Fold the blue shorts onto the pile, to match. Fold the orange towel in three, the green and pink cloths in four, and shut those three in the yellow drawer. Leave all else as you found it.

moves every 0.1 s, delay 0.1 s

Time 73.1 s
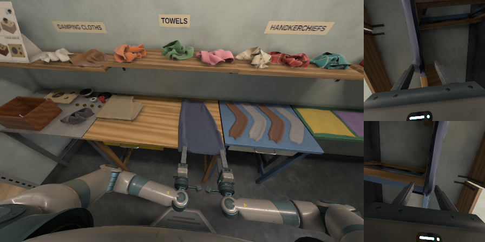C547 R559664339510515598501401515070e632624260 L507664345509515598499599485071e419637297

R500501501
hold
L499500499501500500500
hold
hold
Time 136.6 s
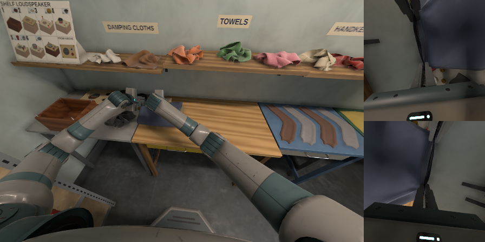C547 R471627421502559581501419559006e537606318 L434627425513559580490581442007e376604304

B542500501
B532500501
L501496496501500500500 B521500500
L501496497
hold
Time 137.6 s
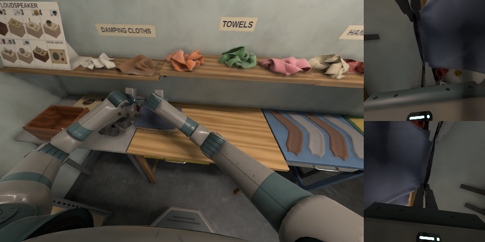C547 R471627421502559581501419559006e537606317 L434627424513559580490581442007e376604303

hold
hold
hold
hold
R501505503498500500500 L502505503498500500500
R502511507496500500500 L502511507496500501500
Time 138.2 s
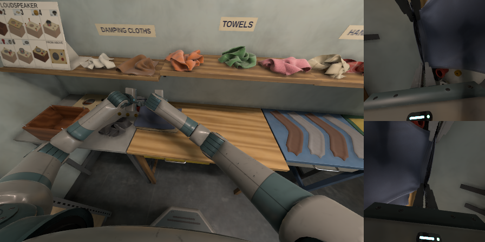C547 R471627421502559581501419559006e537606318 L434627424513559580490581442007e376604304

R502515510495500501500 L503516511495500501500
R503517511494500501500 L503517512494500501500
R503516511494500501500 L503517511494500501500
R502515510494500500500 L503515510494500501500
R502515508495500500500 L502514509495500501500
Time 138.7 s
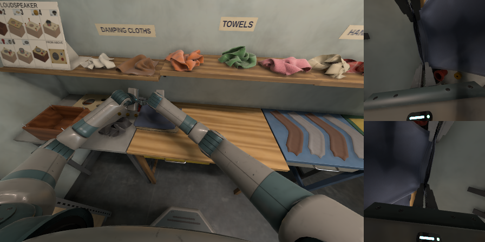C547 R472633425502564577502423564006e535603318 L435633428513564576489577437007e379603307

R502515507496500500500 L502514508495500501500
R503514507496500500500 L502514508496500501500
R502513508496500500500 L502514507496500501500
R501512507496500501500 L502513506496500501500
R501512505496500501500 L502512506496500501500
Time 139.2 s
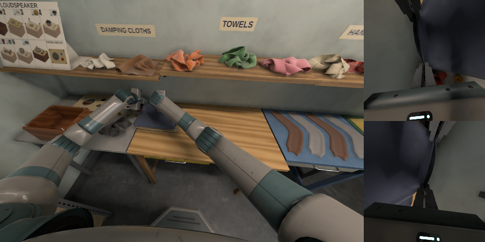C547 R472639429502569572502428569006e531599320 L435639432512569571488572432007e384603312

R502512505496500501500 L501511506496500501500
R502510504497500500500e490484505 L501510505497500501500
R501506503498500500500 L501507503
R501502501499500500500
hold
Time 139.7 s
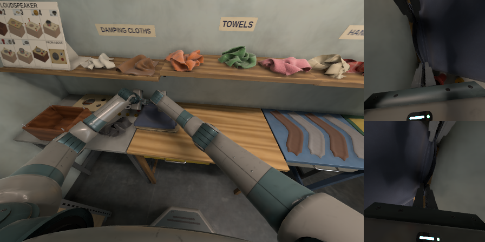C547 R472644431502573569502431573006e528595321 L436644435512573568488569428007e387603315

hold
hold
R502496502501500500509 L501496503500500500508
R502493505502500500524 L501493506501500500523
R502490507503500500500 L502490508502500500500
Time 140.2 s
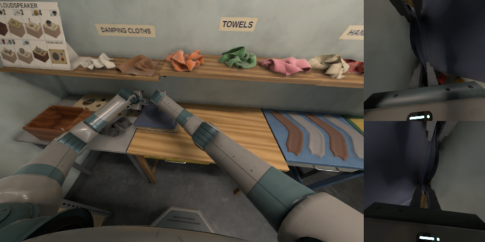C547 R473644432502573569502431573029e528594321 L436644435512573568488569428028e387603315

R502490506503500500500 L502490507503500500500
R502492504e499490505
Re503486508 L501495502
Re506483510
Re506481511
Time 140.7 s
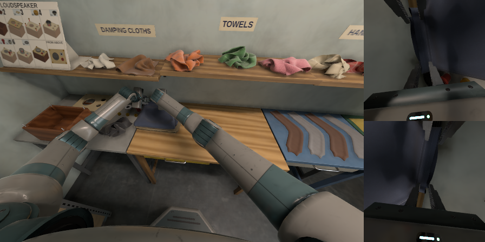C547 R473642434502571571502429571030e529591323 L436642438512571569488570430030e388602316

R501499498e505480511
Re504479510
Re502479509
Re501479508
Re499479508
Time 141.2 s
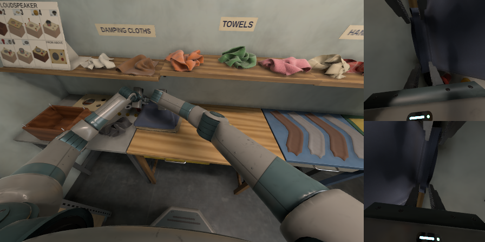C547 R472642434502570571502429570030e532585327 L436642438512571569488570430030e388602316

Re498478507
Re497478506
Re495479505
Re494479504
R502498498500500500515e494481503 L501498499501500500515
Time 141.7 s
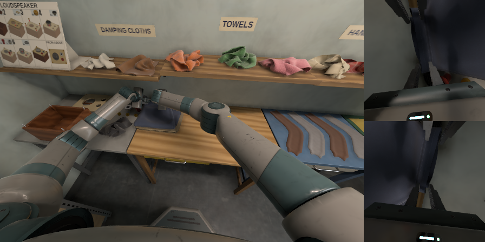C547 R473642434502570571502429570030e533574331 L436642438512571569488570430030e388602316

R502498499e493486501
R502497500501500500500 L501497500502500499500
hold
R501498499501500500500 L501497500502500500500
R501498501503500500500 L501497502504500500500
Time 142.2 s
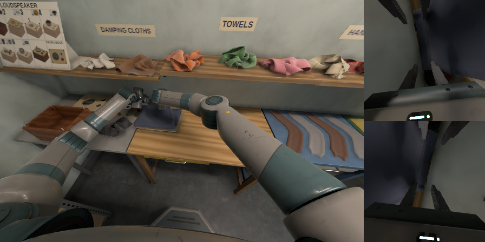C547 R473641435502570572502428570045e533570332 L436641438512570571488572431045e388603316

R502498505506500500500 L502497505506500499500
R503497510508500500500 L502497511507500499500
R503496514509500500500 L503497515508500498500
R503495517509500500500 L503496518509500499500
R503495517509500500500 L503495519509500498500
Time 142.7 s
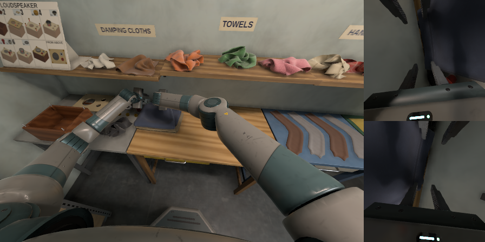C547 R473641439503563578502422563045e531572330 L436641443513563577489578438045e389605315

R503493515509500500500 L503493516509500499500
R503492512509500500500 L502492512509500499500
R502490506508500499500 L501490506509500499500
R501486500508500499500 L501486501508500498500
R501481495508500500500 L500481497508500498500
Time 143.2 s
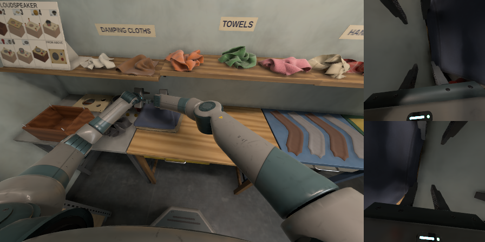C547 R474639444503554584502416554045e528574329 L437639448514554583491584447045e391607315

R501477493508500500500 L500478494508500499500
R501477491508500500500 L500477492508500499500
R502478489507500500500 L501477490507500499500
R503481483504502502500e516487507 L501480483503498497500
R508484475500504505500 L502483475500495496500
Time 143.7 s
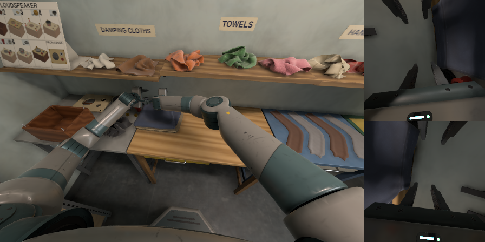C547 R474631442503545589502411545045e534571332 L437631445515545588492589455045e389609311

R514486462498506506500 L504486463497494495500
R522488450496507507500 L505488452495493494500
R528488440496507507500e548485510 L507489443494493494500
R533489435495507507500 L509490438494493494500
R536489435495507507500 L510490438494493494500
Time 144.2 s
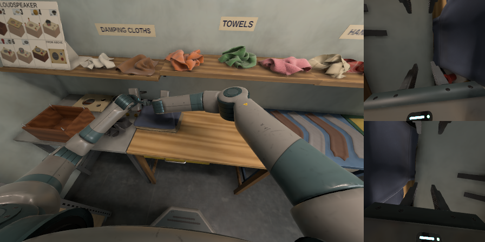C547 R480626425506548587513413547045e549564336 L438626429511549587503587451045e384612304

R538490438495508507500 L510490442494493494500
R539490444495507507500e543494501 L511490448495494494500
R539490449496506507500 L512489454495494494500
R540489453496506507500 L513489458495495494500
R542488454496506507500 L514488460495495494500e506509495
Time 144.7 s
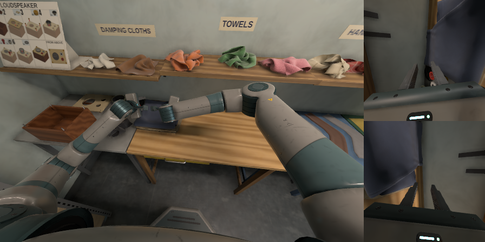C547 R494622403508554584525417551045e568561338 L442622408508554584515583446045e380616296

R544488455496506506500 L514489461495495494500
R546488456496505506500 L515488462495495494500
R547488456497505506500e548497490 L516488463495495495500
R549488457497505506500e550496488 L516488464495495495500
R551488458497506506500e551496486 L517488465495495495500
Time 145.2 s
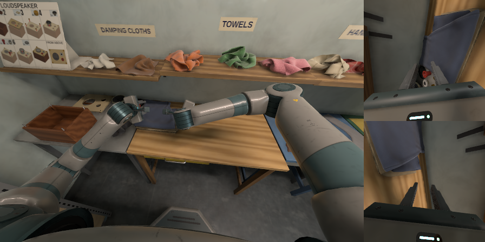C547 R511618385508558581536423552045e587560335 L447618393507558581525578442045e383619294

R553488460496506506500e554496483 L517488466495495494500
R556488461496506507500e556494479 L518487468495495494500
R558487462496505507500 L519487470495496494500
R560487463496505506500 L520487472495496494500
R561487464496505506500 L521486474495495494500
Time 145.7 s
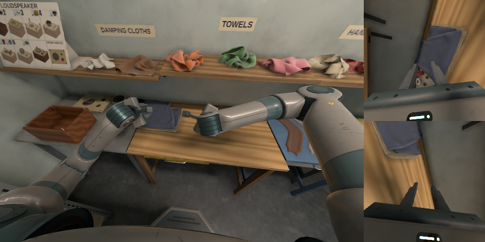C547 R532613370508563578547429553045e608558328 L454613381507563578535571439045e389622297

R563487465496505506500e565490458 L522486476495495495500
R561488468497505506500e564490454 L522487479495495495500
R545490477498504505500 L516490485
R526494486
hold
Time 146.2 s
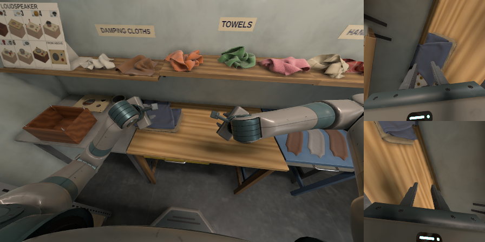C547 R554608359507566574555435553045e632555313 L461608373507567574543565438045e399624305

hold
hold
hold
hold
hold
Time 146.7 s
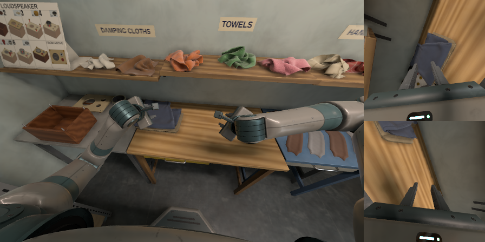C547 R556608358507567574556436552045e635554311 L462608373507567574544565437045e401624305

L500500498
hold
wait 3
R500496499 L500496499
R500491499e500491500 L500490499e500492500
R500483499e500484500 L500483499e500485500
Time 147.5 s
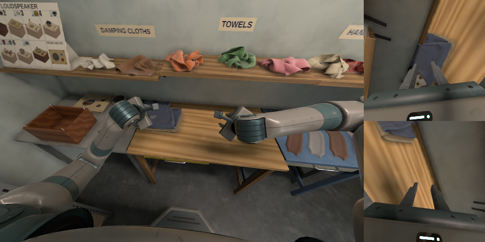C547 R556608358507567574556436552045e635554311 L462608372507567574544565437045e401624305

R500476499e500476500 L500476499e500477500
R499470499e500472500 L499470499e501473502
R499467499e500469500 L499466499e501470504
R500466499e500469500 L500465499e502469504
R500468499e500470500 L500468499e501470502
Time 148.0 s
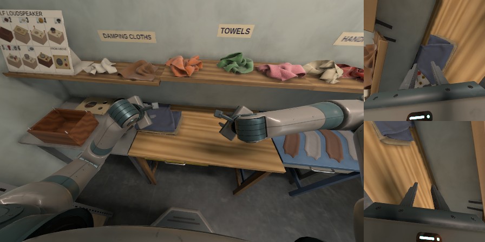C547 R556607358507567574556436552045e635553311 L462607372507567574544565437045e401623306

R500469499e500471500 L500469499e500471501
R500471499e500473500 L500471499e499472499
R500470499e500471500 L500470499e500471500
R500471499e500472500 L500471499e500472499
R500471499e500472500 L500471499e500472499
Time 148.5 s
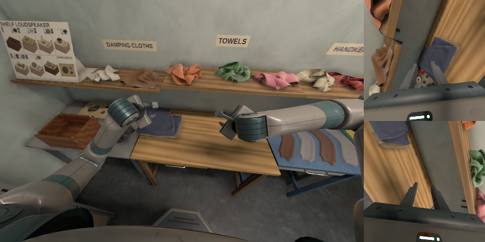C547 R556606358507567574556436552045e635553311 L462607372507567574544565437045e401623307

R500470498e500471500 L500470499e500471500
R500470498e500471500 L500470499e500471500
R500470498e500471500 L500470499e500471500
R499471499e500472500 L500471499e499471499
R499470499e500472500 L500470499e499471499
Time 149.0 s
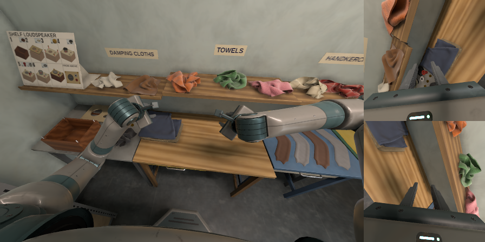C547 R556606358507567574556436552045e635551311 L462607372507567574544565437045e401622306

R499471499e500472500 L500470499e499471499
R500473499e500473500 L500473498e499472497
R500479499e500478500 L500479498e498477495
R500486499 L500486498e498485496
L499493499
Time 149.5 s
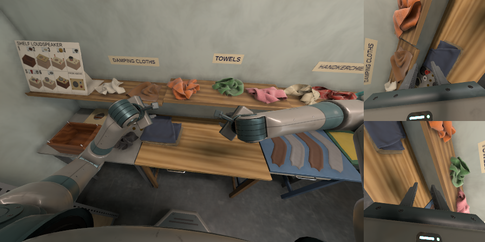C547 R556608358507567574556436552045e635553311 L462608372507567574544565437045e401623305

hold
hold
hold
hold
R498498499 L499500498
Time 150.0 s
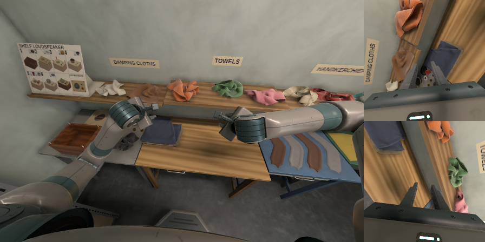C547 R556608358507567574556436553045e635554311 L462608372507567574544565437045e400624305

R490496502504503504500 L495510498499501499500
R480494506508506509500 L491521498499502498503
R472493510511509513500 L486529497498504498500
R468492511512510514500 L484532496498504498500
R467492511513511514500 L484532495498504498500
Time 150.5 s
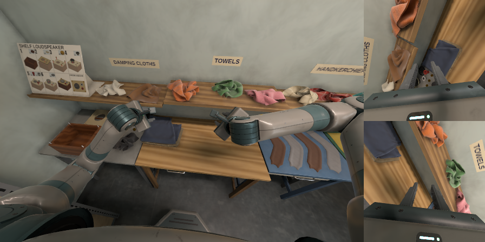C547 R550607360506562579565438544045e631557314 L459615372510568573543563435045e396626299

R468492511513511514500e465523522 L486531494498504498504
R469493511513511515500 L487530493498504498500
R470493511513510515500 L488528492498505498500
R471493511513510515500 L488526491498504497500
R471493510513509515500 L489525491498505497500
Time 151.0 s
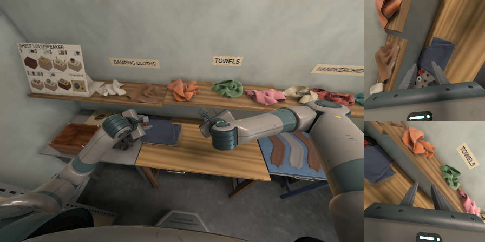C547 R537604366508547588583448521045e614569323 L453628370517570569541559430049e383627282

R472494510513507516500 L490524490498505497500
R472494510513504517500e479521504 L491523490498507497500
R473495510513501518500e485520500 L492522488498508496500
R474494509514500518500e488519499 L492520487498508496500
R474495509514499518500e489522497 L492520485498508496500
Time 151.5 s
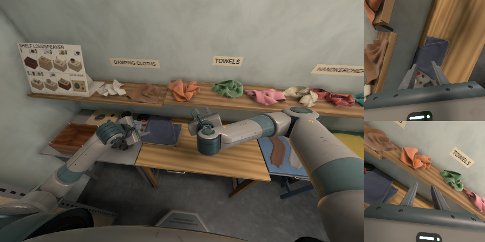C547 R526602370505535594593464508045e606577325 L450637366525571566537556426049e376625273

R474494509514499518500e488522497 L492518484499508496500
R474495509513499518500e487521497 L492517483499508496500
R475495509513499518500e487521497 L493516482498508496500
R476496509513500518500e486521497 L494515481498508496500
R478496508513499517500 L495513481498508496500
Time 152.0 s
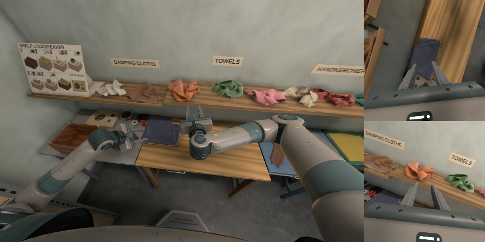C547 R516601374498518598599487504045e601586325 L446645361536571561532552421049e367620261

R485497505510499512500 L497509486
R492498502506499507500
L500501496
hold
hold
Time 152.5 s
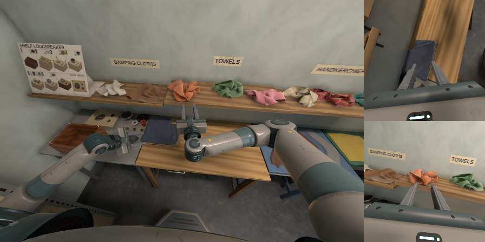C547 R511600376496507600600500504045e597591323 L445648357541571558529550418049e361615256

R500501504501500500496
R500502509502500500492
R500503514
R500503516503500500497
R500502516503500500500e500497502
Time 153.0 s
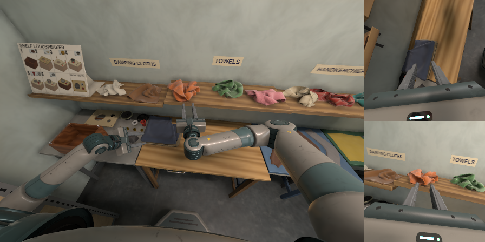C547 R511601380496505600600500504034e597592323 L445648356541571558529550418049e361615255

R500501516503500500500e499497502
R499500517e499495503
R500500519e499494503
R500499520501500501500
R500499521
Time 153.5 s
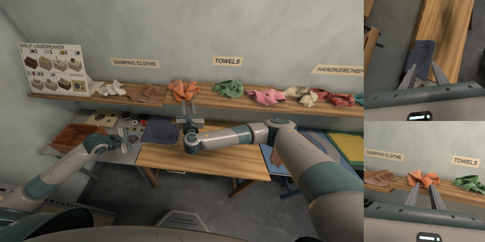C547 R510602387496502600600500504034e597591324 L445648356541571558529550418049e361615255

R500499520
R500499519500500500500
R501499515
R501499511e499494503
hold
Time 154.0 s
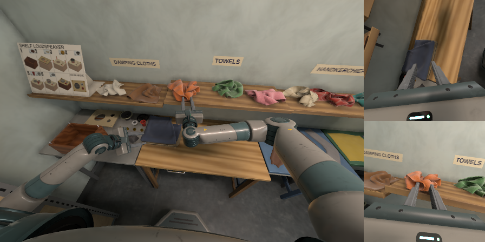C547 R510602395496502600600500504034e596589325 L445648356541571558529550418049e361615255

R501499502
hold
hold
R501499499500500500491
hold
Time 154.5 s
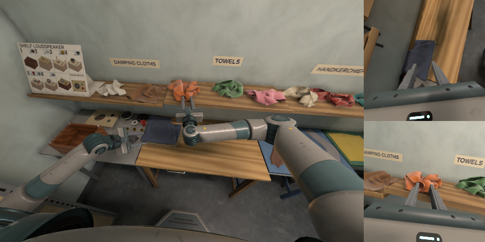C547 R510602396496502600600500504031e596588325 L445648356541571558529550418049e361615255

R501499499500500500491
hold
R501499499500500500492
R501499498500500500492
R501499498500500500495
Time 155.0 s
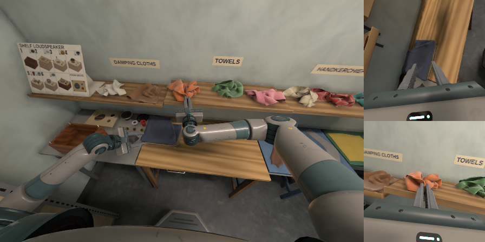C547 R510602396496502600600500504007e596588325 L445648356541571558529550418049e361615255

hold
hold
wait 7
R502486498497499497500
R502474498494499494500
R503463496492499492500e505466511
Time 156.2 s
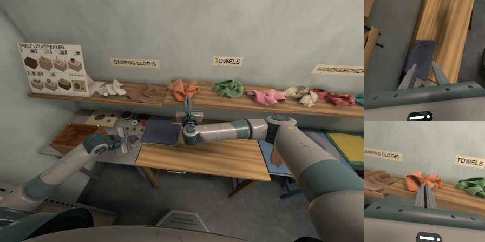C547 R510600396496503600600498504003e596588325 L445648356541571558529550418049e361615255

R503461494491499491500e504461512
R503461493490499491500e503458512
R504461492490499490500e503458511
R504462491490499490500e502458510
R505463490490498490500
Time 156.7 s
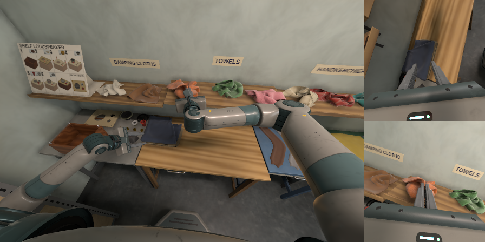C547 R511586394496517598599486506003e598573330 L445648356541571558529550418049e361615255

R506463488491496487500
R508463486491495484500
R510462483492493482500e513450500
R512462480491492481500e513446498 Le502502500
R514461476491492480500e516444495
